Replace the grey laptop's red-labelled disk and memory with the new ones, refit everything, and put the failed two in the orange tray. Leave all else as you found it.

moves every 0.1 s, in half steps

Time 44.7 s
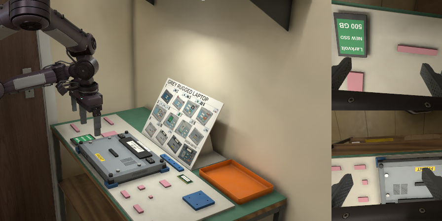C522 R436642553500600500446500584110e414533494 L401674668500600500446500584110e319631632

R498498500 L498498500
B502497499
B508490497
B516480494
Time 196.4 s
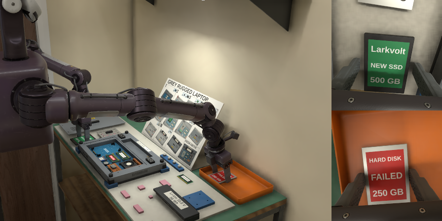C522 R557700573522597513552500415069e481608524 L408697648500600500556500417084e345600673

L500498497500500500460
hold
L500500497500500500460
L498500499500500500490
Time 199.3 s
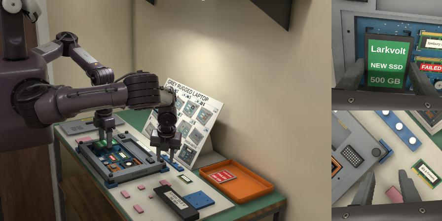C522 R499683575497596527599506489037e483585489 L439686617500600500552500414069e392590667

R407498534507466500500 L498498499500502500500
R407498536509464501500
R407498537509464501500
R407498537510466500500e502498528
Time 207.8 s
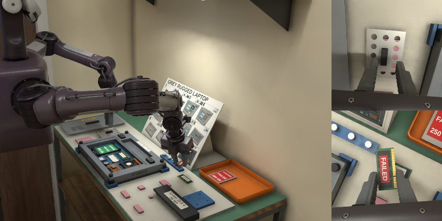C522 R518684568518595527587498450028e483587484 L436687667500600500551500414028e367591674

R588508467504534495500
R593510463504534495500
R596512463504532495500
R596516463505530496500e506518522
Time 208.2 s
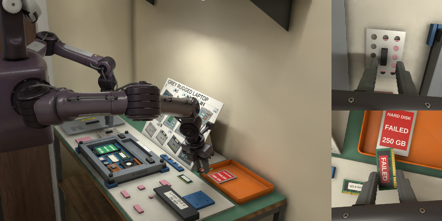C522 R539687561527593524571498430028e483591485 L436687667500600500551500414028e367591674

R597518464506530495500
R596518466507530493500
R583514471506526495500
R566510476506520495500
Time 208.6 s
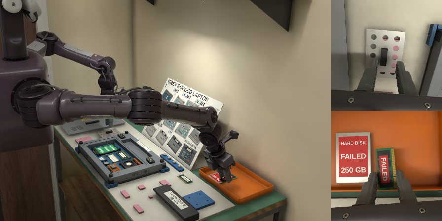C522 R557691554534592522557499418028e485596490 L436687667500600500551500414028e367591674

R541504485505514496500
R515500493501506498500
hold
R497498498
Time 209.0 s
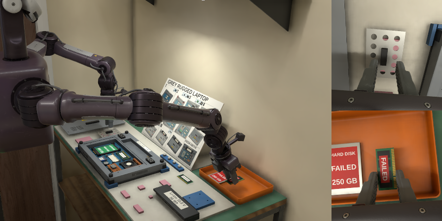C522 R563691553536591522552500414028e485598492 L436687667500600500551500414028e367591674

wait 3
R497498498
hold
R497498498
hold
hold
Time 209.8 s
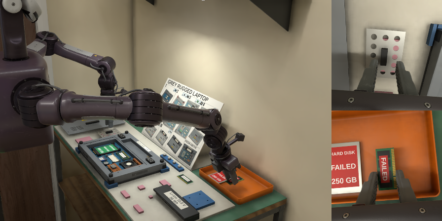C522 R563691552536591522552500414028e485598491 L436687667500600500551500414028e367591674

R498514499 L496520502
R498530499 L495540506
R496534499 L496542505
R497524500 L497532500
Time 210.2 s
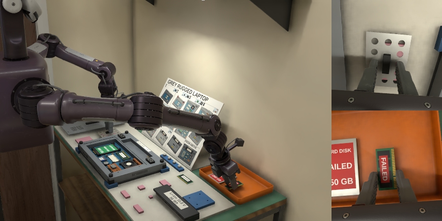C522 R563697553536591522552500414028e485601493 L436694668500600500551500414028e369593674

R498518499 L498516499
R497512498 L497504498
R497506498 L498498499
hold
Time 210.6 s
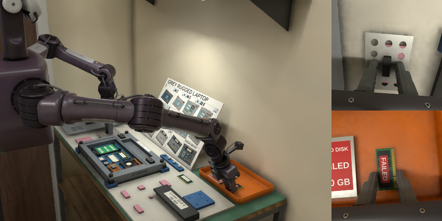C522 R563700553536591522552500414028e485603493 L436696668500600500551500414028e369594674

hold
R498500499500500500510 L500498497500500500472
R497500498500500500508
L498498499
hold
R498498499
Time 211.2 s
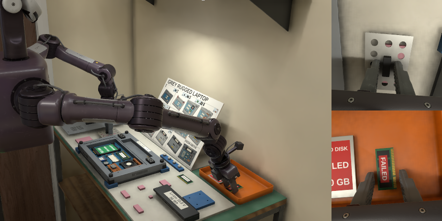C522 R563700552536591521552499414038e485603493 L436696668500600500551500414022e369594674

hold
hold
hold
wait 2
R498472499 L498474499
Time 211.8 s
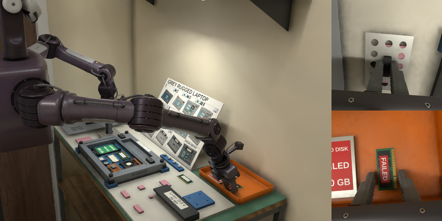C522 R563700553536591521552500414036e485603494 L436696668500600500551500414011e369594674

R497448498500500500504 L500450497
R493442500500496500500 L499442492
R488454499497492500500 L497450480
R482474504490484500500 L502468457
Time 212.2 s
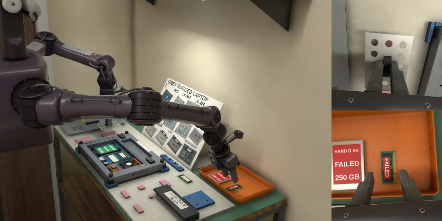C522 R562689553536591522554499416040e485597490 L436686666501600500551500414011e366591674

R474492508486476502500 L504488434
R470500511484470501500 L506500413e536490494
R469500509484468501500e499482522 L504504399
R464502509484466501500 L504502392
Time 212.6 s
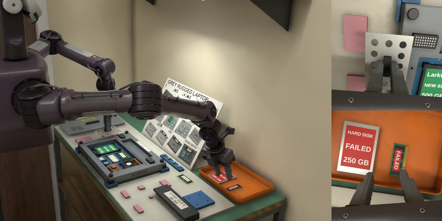C522 R555689555530594518573490433040e485593493 L437685645500600501551501414011e372589673

R465498511484466501500e500494520 L504502392
R464500509485466504500e502504518 L504502395
R466502510485466504500 L507502399
R466502510486466502500 L504502416
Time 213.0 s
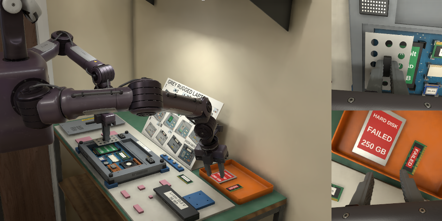C522 R548689558524596514588485455040e485592496 L439686623500600501551501414011e386589669

R465500511488464503500e501506516 L502502440
R463500510486464505500 L499500467
R463500510488466503500
R463498513489466505500
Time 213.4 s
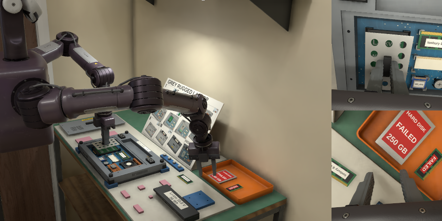C522 R541689560518598511596484479040e485591499 L439686617500600501551500414011e392590667

R465500511489466505500e500500524
R466500510489464505500e500508520
R466502510491464506500
R466500510491466506500
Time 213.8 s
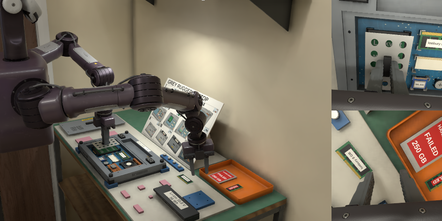C522 R534690563512599508599488507040e485590502 L439686617500600500551500414011e392590667

R466500510491464506500
R465500511493464507500
R465500511493464507500e498504526
R466498510493464507500e500512524
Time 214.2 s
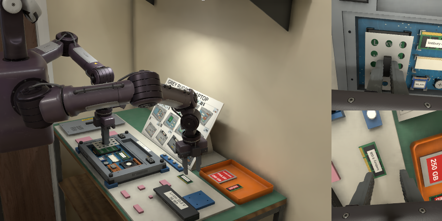C522 R526690566505600503593494538040e484589506 L439686617500600500551500414011e392590667

R467500508494466508500e498506523
R470500508495472506500
R479500505496480505500
R489498502498490503500
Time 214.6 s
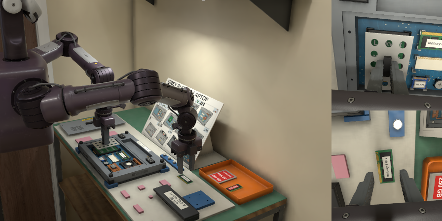C522 R521690567500600500584500554040e484589509 L439686617500600500551500414011e392590667

R496498499
hold
hold
R497518498 L498514499
R497538498 L498530499
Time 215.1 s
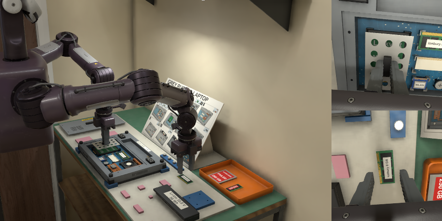C522 R521692567500600500584500555040e484589510 L439687617500600500551500414011e392590667

R497542498 L498532499
R500532497501500498500 L498526499
R497518498 L498524499
L498528499
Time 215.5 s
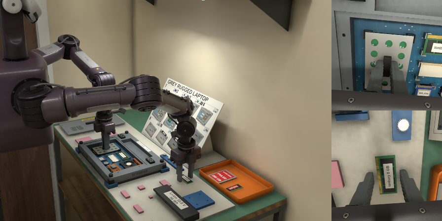C522 R520699567500600500584500555040e484594511 L439692617500600500551500414011e393593666

L498530499
hold
hold
R502500501500500500460
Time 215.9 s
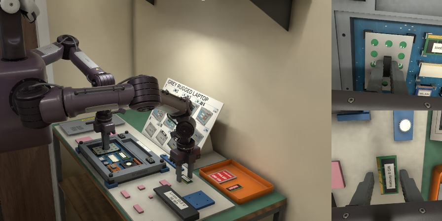C522 R520699567500600500584500555040e484594511 L439692617500600501551501414011e393593666

hold
hold
hold
hold
hold
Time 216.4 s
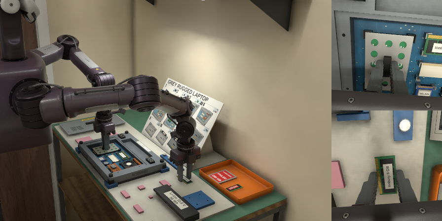C522 R520699567500600500584499555028e484594511 L439692617500600501551501414011e394594666

hold
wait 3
R503500502
hold
hold
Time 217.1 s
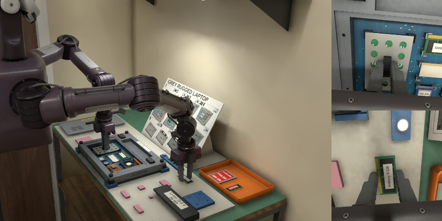C522 R521699567500600500584499555028e484594512 L439692617500600501551501414011e394594666

hold
R500488500 L498518499
R500474500 L498508499
R500468500 L498502499
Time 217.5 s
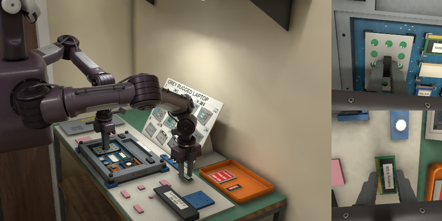C522 R521696567500600500584499555028e484593511 L439692617500600501551501414011e393594666

R498470499 L500496497
R497482498 L500494497
R497492498
hold
hold
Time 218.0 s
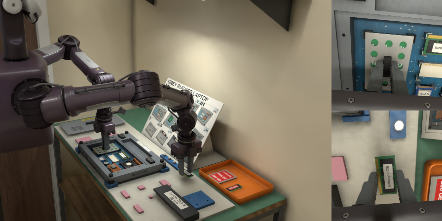C522 R521693568500600500584500555028e484590510 L439692617500600501551501414011e393593667

hold
hold
R495500496
hold
hold
R498500496
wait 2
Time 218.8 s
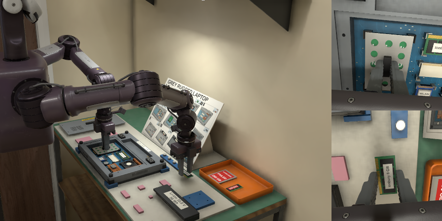C522 R520693567500600500584500555028e484590509 L439692617500600501551501414011e393593666

L498494499497500500518
hold
L498494499500500500500
hold
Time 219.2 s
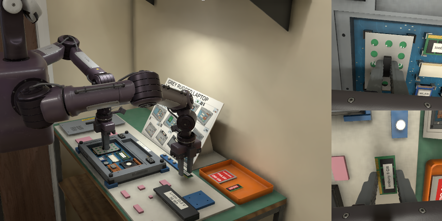C522 R520693567500600500584500555028e484590509 L439692617500600500551500414011e393593667

hold
hold
hold
L497500498
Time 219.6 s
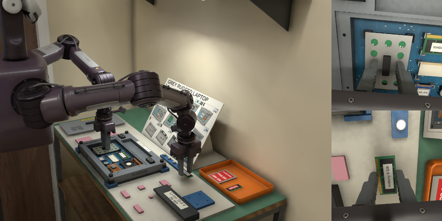C522 R520693567500600500584500555028e484590509 L439691617500600500551500414029e393593667

R497486500 L497490500e501492498
R497464500 L497468500e494478501
R493456500500504500500 L492460511
R489464502500512500500 L486470527
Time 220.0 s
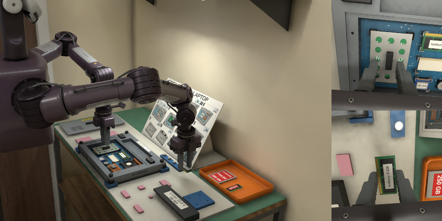C522 R520686567500600500585500553028e484587508 L438685619500600500551500414029e390590667

R482480504500520500500 L480484552
R476492510500530500500 L470496579
R470500511499536502500 L463502596
R469500512500536500500 L459504601
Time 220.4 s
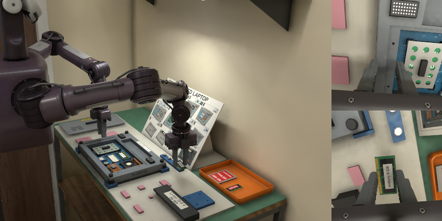C522 R515685569500600500594500535028e484587507 L433685634500600500551500414029e375590672

R467500511500536500500 L462502601e420508511
R469500509500538500500 L462502601e427508506
R469500509500538500500 L462502601e432510502
R469500509500538500500 L462502601
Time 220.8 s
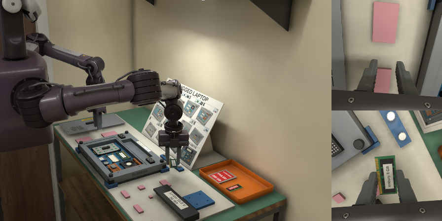C522 R509685572500600500600500507028e484588507 L424685657500600500551499414029e356593674

R467500511502538501500 L462502601
R469500512502538501500 L462502601
R470500511500538500500 L463502599
R471500509500536500500e498500513 L464500597
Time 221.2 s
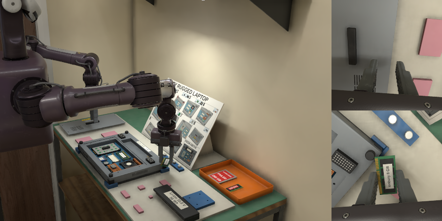C522 R501685575500600500597500475028e484591507 L415687682500600499551499414029e346596673

R469500509500536500500e497494515 L467500587
R469500509500538500500e498500513 L472500569
R469500509500538500500e499504512 L484498543
R469500509500538500500e498498513 L494498515
